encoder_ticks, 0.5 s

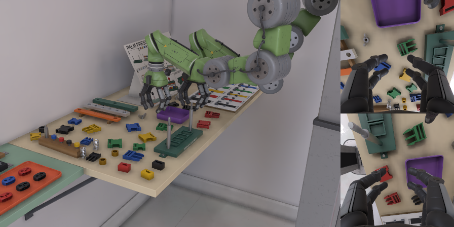R joints -25 31 -28 118 82 -165 102, 455 4 90, 0 11 -99, 100 3 0, 47, tips 18 -31 147, 18 31 147, -18 31 147, -18 -31 147. L joints -7 -2 62 45 48 -132 55, 541 139 92, 0 0 -100, -100 1 0, 42, tips 18 29 147, 18 -29 147, -18 -29 147, -18 28 147. Torso joints 738. Base. Camera -381 1305 657, 55 -75 -37, -80 -60 4
1762,2398,1735,3389,2978,170,3206,47,18,-31,147,18,31,147,-18,31,147,-18,-31,147,1967,2021,2751,2563,2597,549,2674,42,18,29,147,18,-29,147,-18,-29,147,-18,28,147,738,0,0,2048

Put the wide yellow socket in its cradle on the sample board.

1760,2397,1733,3393,2981,166,3211,47,18,-31,147,18,32,147,-18,32,147,-18,-32,147,1966,2013,2758,2569,2599,546,2676,42,18,30,147,18,-29,147,-18,-29,147,-18,29,147,738,112,39,2191
